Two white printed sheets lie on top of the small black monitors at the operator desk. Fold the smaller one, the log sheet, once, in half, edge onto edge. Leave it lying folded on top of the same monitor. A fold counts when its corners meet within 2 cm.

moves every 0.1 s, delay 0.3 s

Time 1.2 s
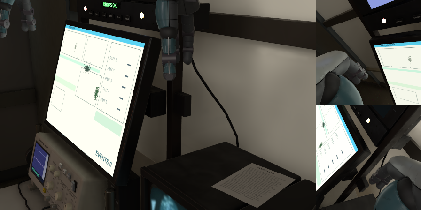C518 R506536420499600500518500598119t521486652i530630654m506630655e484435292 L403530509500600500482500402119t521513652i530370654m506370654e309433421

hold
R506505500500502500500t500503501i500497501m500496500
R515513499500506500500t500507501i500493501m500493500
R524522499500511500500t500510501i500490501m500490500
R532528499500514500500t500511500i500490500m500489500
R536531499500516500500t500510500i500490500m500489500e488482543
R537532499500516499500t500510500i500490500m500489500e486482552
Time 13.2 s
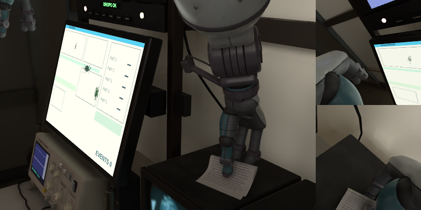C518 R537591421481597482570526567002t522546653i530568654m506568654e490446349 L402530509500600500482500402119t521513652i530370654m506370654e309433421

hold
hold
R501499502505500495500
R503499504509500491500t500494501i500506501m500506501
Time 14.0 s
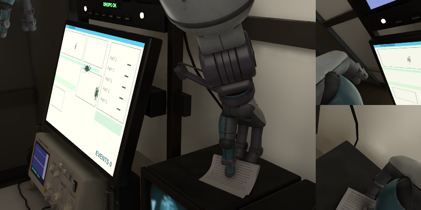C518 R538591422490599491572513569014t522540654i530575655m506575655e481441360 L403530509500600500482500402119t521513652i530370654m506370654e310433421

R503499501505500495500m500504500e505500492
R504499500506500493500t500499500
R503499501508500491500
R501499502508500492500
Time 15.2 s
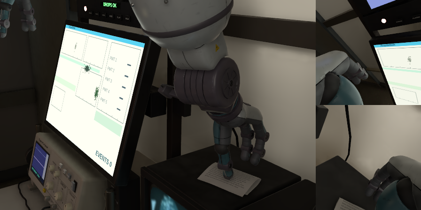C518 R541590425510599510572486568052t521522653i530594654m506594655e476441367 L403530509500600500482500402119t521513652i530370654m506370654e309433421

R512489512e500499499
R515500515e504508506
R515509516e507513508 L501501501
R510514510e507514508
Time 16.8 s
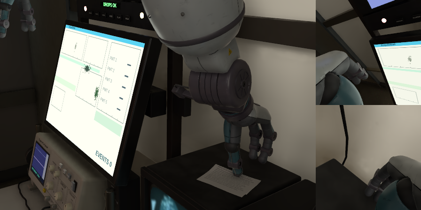C518 R548592431509599509572487568052t521522653i530594654m506594655e479446369 L402530509500600500482500402119t521513652i530370654m506370654e309433421

R491495508
R497499503
hold
hold
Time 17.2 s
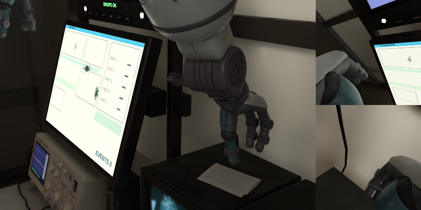C518 R545586435510599511572485568052t521522653i530594654m506594655e476442369 L402530509500600500482500402119t521513652i530370654m506370654e309433421

hold
hold
hold
hold
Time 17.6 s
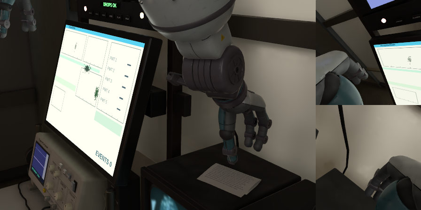C518 R545586435510599511572485568052t521522653i530594654m506594655e476442369 L403530509500600500482500402119t521513652i530370654m506370654e309433421

R500491494498498501500t500497500i500503500m500503500
R500480488497495502500t500493500i500507500m500507500
R498469481496493503500t500490500i500510500m500510500
R495465475496493503500t500489500i500511500m500511500e503476451
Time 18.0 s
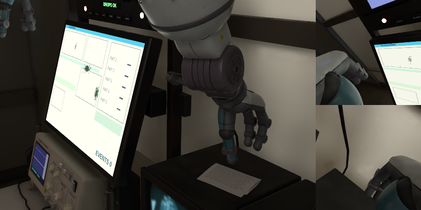C518 R545585434509599510571487569053t521521653i530595654m506595655e476441367 L403530509500600500482500402119t521513652i530370654m506370654e309433421

R491466470496493503500t500488500i500511500m500511500e500476449
R487471468496494503500t500488500i500511500m500511500
R485475466497494502500t500489500i500510500m500511500
R483478465497495502500t500489500i500510500m500511500
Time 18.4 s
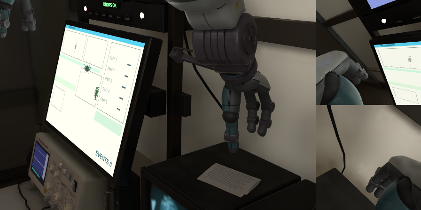C518 R542572424505600505564493577079t521509653i530608654m506608655e477431348 L402530509500600500482500402119t521513652i530370654m506370654e309433421

R481479464497495502500t500489500i500506501m500511500
R481479465497495502500t500489499i500511500m500511500
R483483471498496502500t501492499i500509499m500508500
R488489479498497502500i500506499
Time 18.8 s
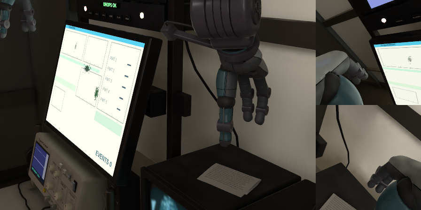C518 R535562410502600502557497582107t521494653i530621655m506622655e475423326 L403530509500600500482500402119t521513652i530370654m506370654e309433421

R494495490
R499499498
hold
hold
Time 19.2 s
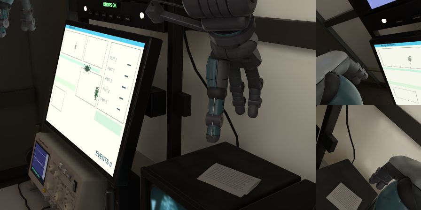C518 R529557400500600500553500585119t522487652i530630653m506630655e473421312 L402530509500600500482500402119t521513652i530370654m506370654e309433421

hold
R500499499
hold
hold
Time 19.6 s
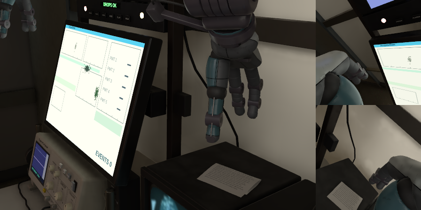C518 R530557400500600499554500584119t522486652i530630654m506630655e473421311 L403530509500600500482500402119t521513652i530370654m506370654e309433421

hold
hold
hold
hold
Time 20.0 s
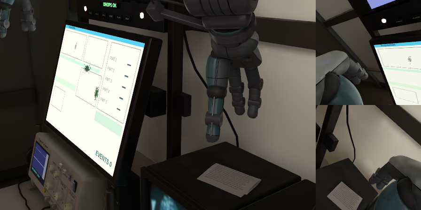C518 R530557400500600499554500584119t522486652i530630654m506630655e473421311 L403530509500600500482500402119t521513652i530370654m506370654e309433421

hold
hold
hold
hold
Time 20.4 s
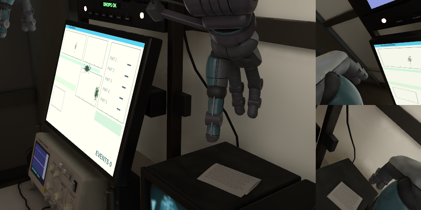C518 R530557400500600500554500584119t522486652i530630654m506630655e473421311 L402530509500600500482500402119t521513652i530370654m506370654e309433421

hold
hold
hold
hold
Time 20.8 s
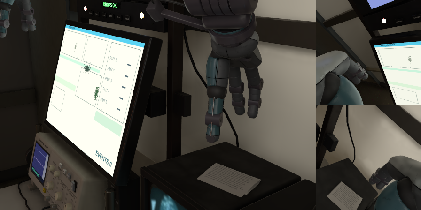C518 R530557400500600500554500584119t522486652i530630654m506630655e473421311 L403530509500600500482500402119t521513652i530370654m506370654e309433421

done
